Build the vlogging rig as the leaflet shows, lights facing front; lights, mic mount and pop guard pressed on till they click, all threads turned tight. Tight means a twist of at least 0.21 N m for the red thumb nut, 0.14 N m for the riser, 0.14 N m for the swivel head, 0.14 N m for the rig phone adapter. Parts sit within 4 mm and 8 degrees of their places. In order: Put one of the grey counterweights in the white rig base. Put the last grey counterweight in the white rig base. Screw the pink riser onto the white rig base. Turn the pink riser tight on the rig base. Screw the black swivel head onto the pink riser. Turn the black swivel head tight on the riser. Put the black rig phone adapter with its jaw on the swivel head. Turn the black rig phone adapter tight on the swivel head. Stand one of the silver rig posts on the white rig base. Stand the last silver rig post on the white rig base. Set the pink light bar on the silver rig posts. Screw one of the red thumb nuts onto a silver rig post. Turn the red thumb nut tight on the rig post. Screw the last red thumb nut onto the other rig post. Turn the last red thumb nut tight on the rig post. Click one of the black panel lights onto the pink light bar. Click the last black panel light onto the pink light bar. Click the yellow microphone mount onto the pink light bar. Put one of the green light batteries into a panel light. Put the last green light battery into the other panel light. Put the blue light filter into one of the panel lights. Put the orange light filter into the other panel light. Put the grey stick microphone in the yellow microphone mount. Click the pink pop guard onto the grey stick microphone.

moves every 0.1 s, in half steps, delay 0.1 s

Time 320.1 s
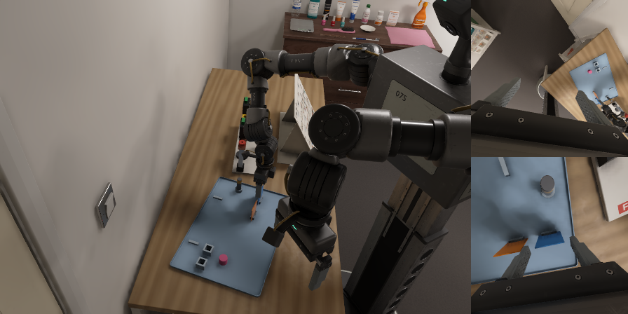C541 R541778517500600500535500594078e531663561 L536658354500600500455500589110e599583353

R500514500
hold
hold
R501498498500500500470
hold
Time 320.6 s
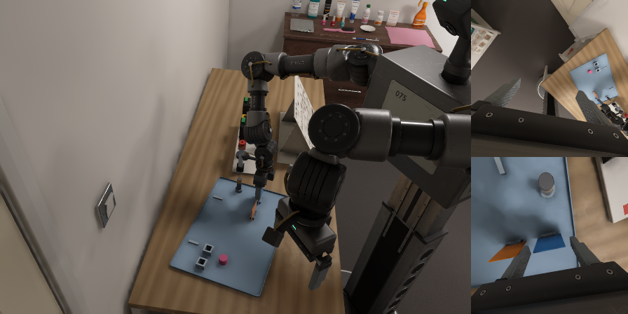C541 R541781517500600500535500594078e531665560 L536658355500600500455500589110e599583353

R500500500
hold
hold
hold
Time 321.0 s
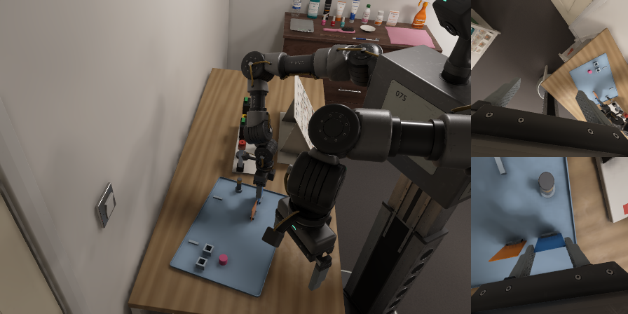C541 R541780517500600500535500594059e531665560 L536658354500600500455500589110e599583353

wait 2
R500474500
R501444506
R504416534500496500500
R513406568501490498500
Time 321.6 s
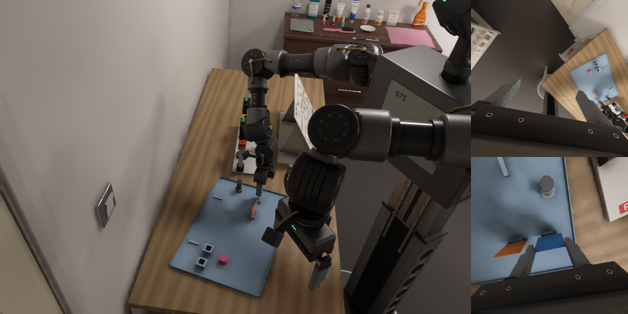C541 R541776517500600500535500594059e531662562 L536658354500600500455500589110e599583353

R517406598501490498500
R517416612500490500500
R514424621500492500500
R510428624500492500500
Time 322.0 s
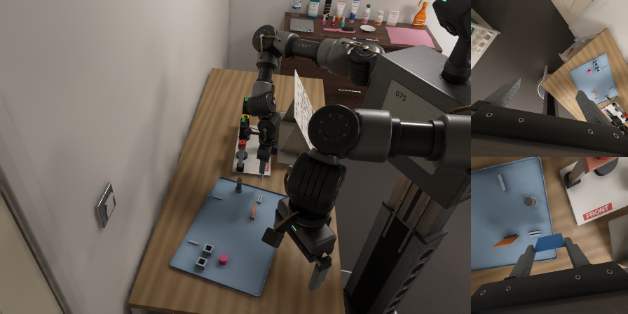C541 R543758533500600500530500596059e543648581 L536658354500600500455500589110e599583353

R506432626500494500500
R502434628501494498500
R496438629501494498500e630468557
R493440632500494500500e617478541
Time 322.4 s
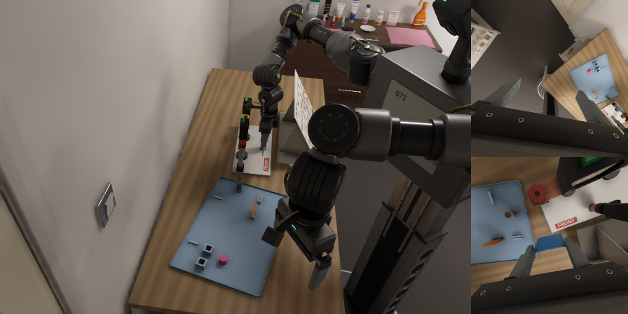C541 R544744558500600500525500597059e569637599 L536658355500600500455500589110e599583353

R488442631500494500500e599482527
R483444632500494500500e571478516
R476448631503492499500e548486510
R472450630503492499500
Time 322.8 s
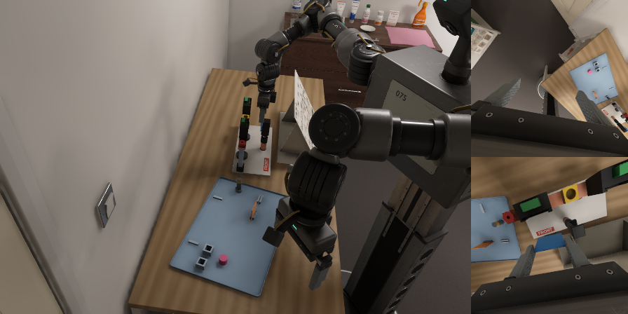C541 R542733583500600499521501598059e589632605 L536658355500600500455500589110e599582352

R466454628502492501500
R464462624500492500500
R468482603502490501500
R474500576503490499500
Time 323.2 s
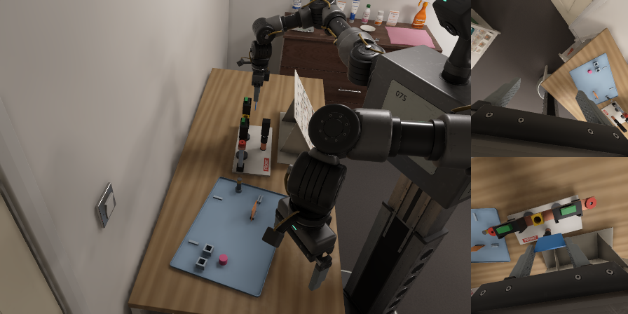C541 R536724608500600499515501599059e591629606 L536658354500600500455500589110e599583353

R483514548
R489516528
R497514512
R498508503
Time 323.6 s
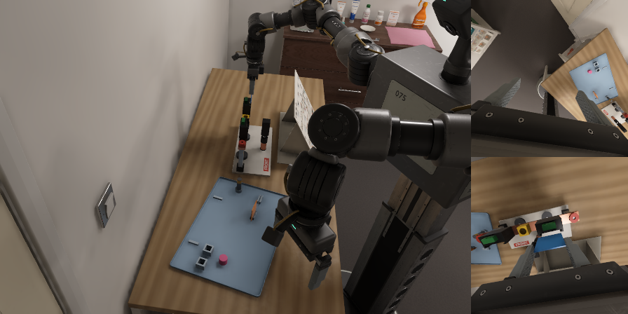C541 R532725620500600500511500599059e585630604 L536658355500600500455500589110e599583353

hold
R501502498
hold
hold
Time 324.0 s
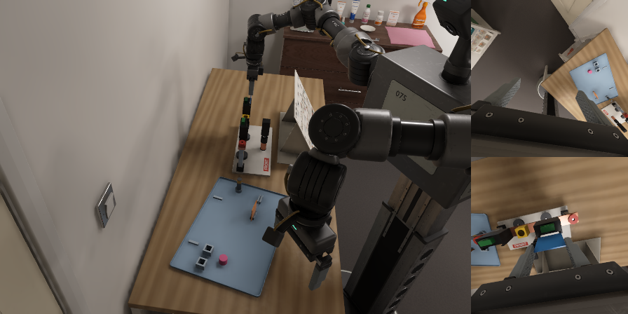C541 R531726620500600500511500599059e584630604 L536658355500600500455500589110e599583353

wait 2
R500502500500498500500
R498506499
R498508499
R498510499
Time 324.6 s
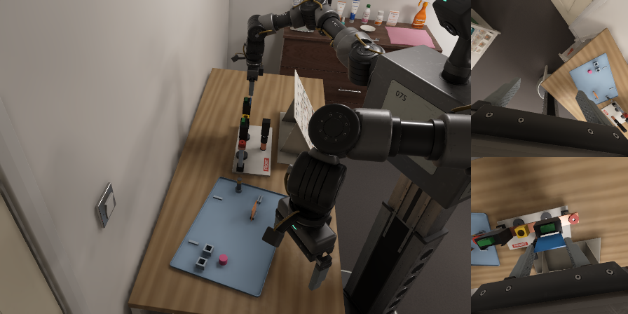C541 R531727620500600500510500599059e584630604 L536658355500600500455500589110e599583353

R500512500
R500512500e499508502
R501510498e500512500
R501510498e497506498
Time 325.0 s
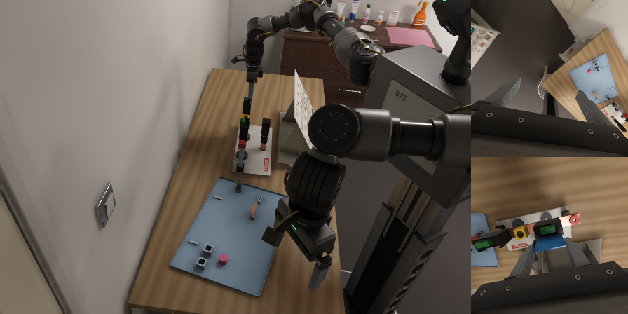C541 R531729620500600500510500599059e583631604 L536658355500600500455500589110e599582353

R500512500e496506499
R500512500e496504499
R500512500
R500512500
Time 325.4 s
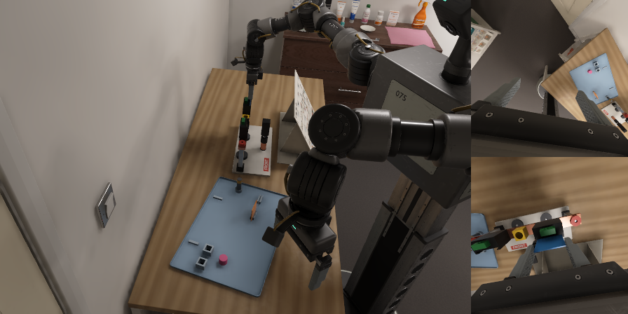C541 R531732620500600500510500599059e582632604 L536658355500600500455500589110e599583352

R502512501
R500510500
R501510498
R501510498
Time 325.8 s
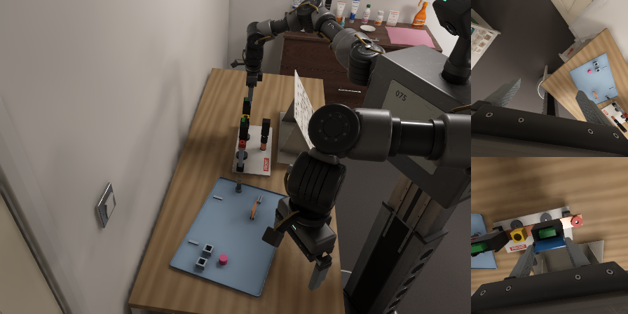C541 R531734620500600500510500599059e581633604 L536658355500600500455500589110e599582352

R501512498
R500512500
R500512500
R500510500
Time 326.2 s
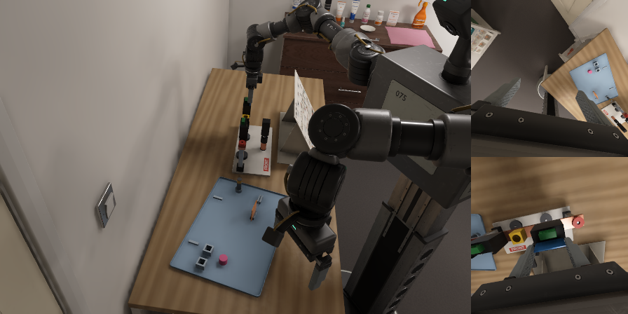C541 R531736620500600500510500599059e580633603 L536658355500600500455500589110e599582352

R500510500
R500510500
R500512500
R500510500500500500513
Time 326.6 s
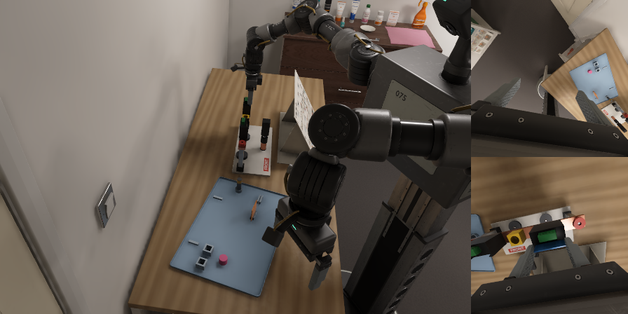C541 R531739620500600500510500599059e579634603 L536658355500600500455500589110e599582352

R503508499
hold
hold
R500498500
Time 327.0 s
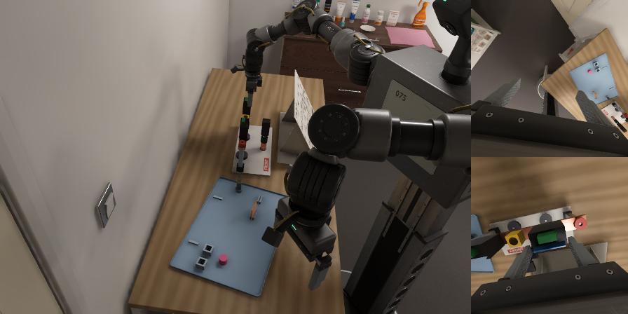C541 R531740620501600500510500599072e578634603 L536658355500600500455500589110e599582352

hold
hold
hold
R500474500
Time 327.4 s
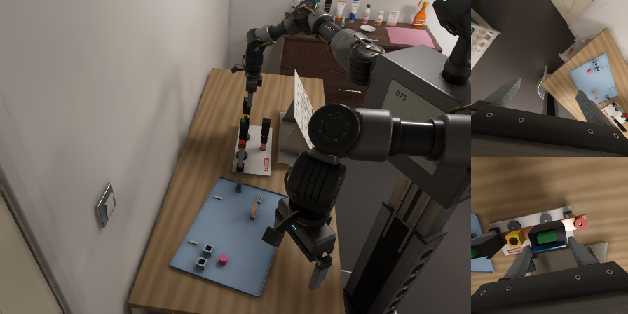C541 R531740620500600500510500599072e578634603 L536658355500600500455500589110e599582352

R501450496
R501436469500504500500
R502444435500508500500
R503470401500510500500e528498509
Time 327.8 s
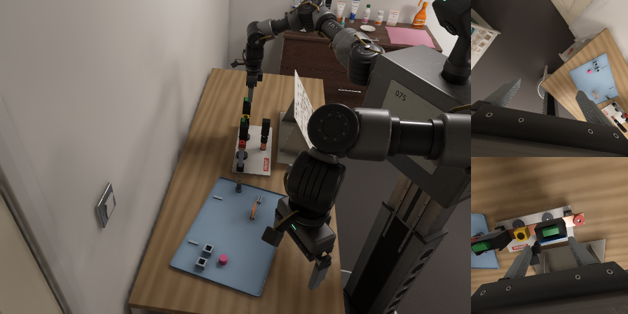C541 R531731617500600500512500599072e582632604 L536658355500600500455500589110e599582353

R503500380500508500503e509508504
R500522366498506499500e487516498
R500530366498506499500
R499532367498506499500
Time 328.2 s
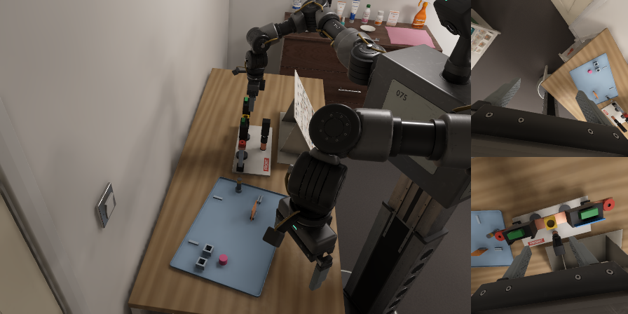C541 R532731594500600500517500599075e585633605 L536658354500600500455500589110e599582352

R501532367498506499500
R503534368500506500500
R504538371500506500503
R502540370
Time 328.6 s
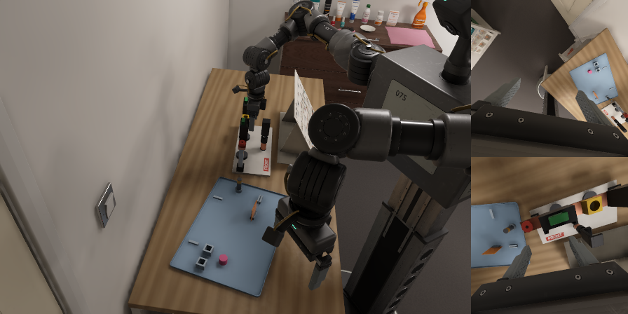C541 R532738568500600501521499598078e573635601 L536658355500600500455500589110e599582352

R502540370498506499500
R501542371
R501544371500506500500e391536421
R503546372499506502500e396540410
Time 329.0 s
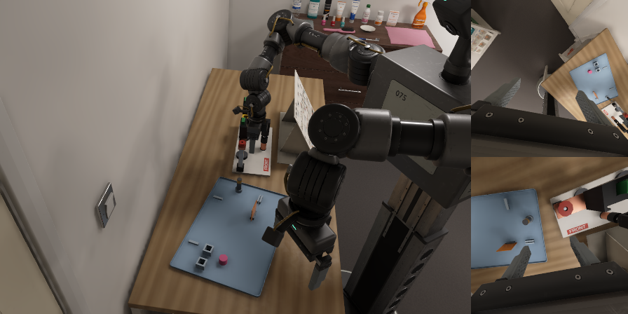C541 R532746543500600500524499597078e554641591 L536658355500600500455500589110e599582352

R500546373499506502500e401544399
R503550375498506499500e412552390
R500552376500506500500e420554385
R501558381500506500500e435560381
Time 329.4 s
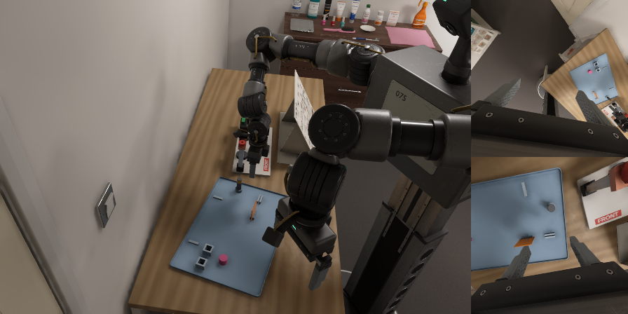C541 R532756518500600500529500596078e534649571 L536658354500600500455500589110e599582353

R500562390500508500500e450560386
R503560416500508500500e470554411
R502554446499506502500e486542441
R501544472499504502500
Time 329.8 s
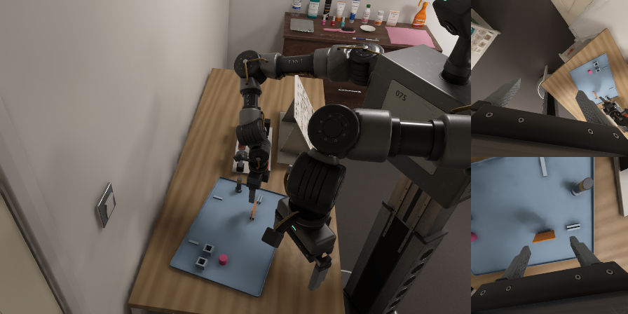C541 R533768499501600501533499594078e524661549 L536659354500600500455500589110e599582352

R500534486
R502520494
R499512497
hold
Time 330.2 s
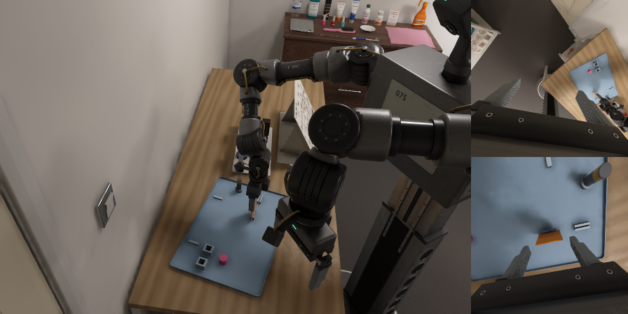C541 R533774496500600500535500594078e523666544 L536658355500600500455500589110e599582352

hold
hold
hold
R502516501
R502530501
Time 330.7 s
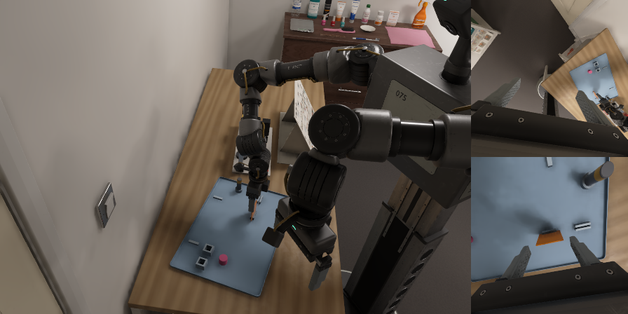C541 R533774496500600500535500594078e524666544 L536658354500600500455500589110e599582352

R502536501
R500526500
R500514500
hold
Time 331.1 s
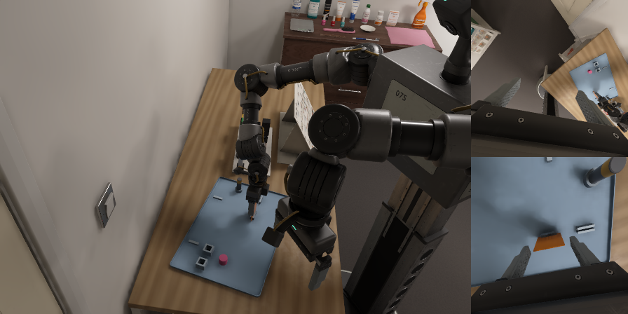C541 R533780496500600500535500594078e525670543 L536658354500600500455500589110e599582352

hold
R501500498500500500470
hold
hold
hold
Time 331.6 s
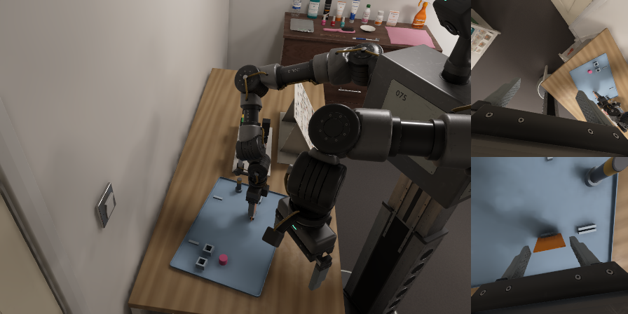C541 R533781496500600500535500594071e525670542 L536658354500600500455500589110e599582352

hold
hold
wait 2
R500474500
R501446506
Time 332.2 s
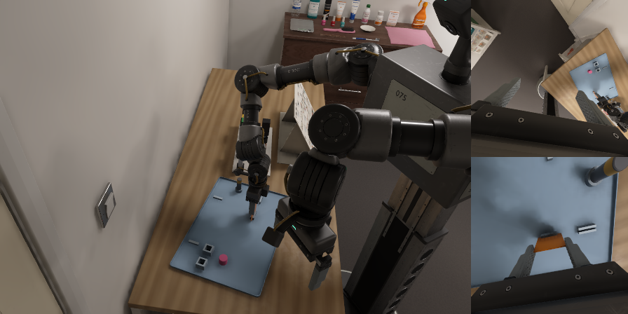C541 R533780496500600500535500594059e525670542 L536658354500600500455500589110e599582352

R508418532500496500500
R517408566500492500500
R521408593500490500500
R519414606500490500500
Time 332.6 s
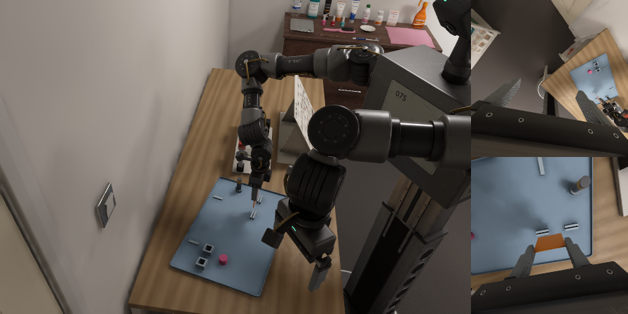C541 R535765503499600500531500595059e525662551 L536659354500600500455500589110e599582352

R516420614501490498500
R512422616501492498500
R507424617501492498500
R500426617500492500500
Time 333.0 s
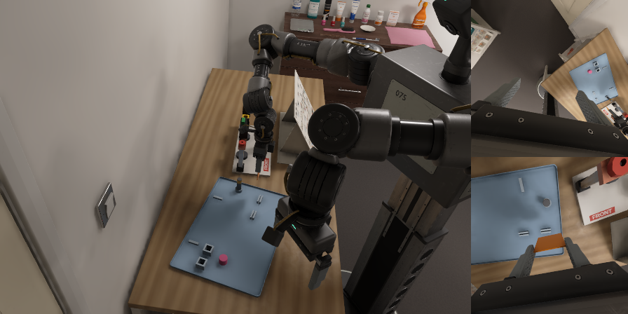C541 R537749525500600500526500597059e537648574 L536658355500600500455500589110e599582352

R495428621500492500500
R489430622500494500500
R483434620501494498500
R476436621501492498500e603484551 Le499500502
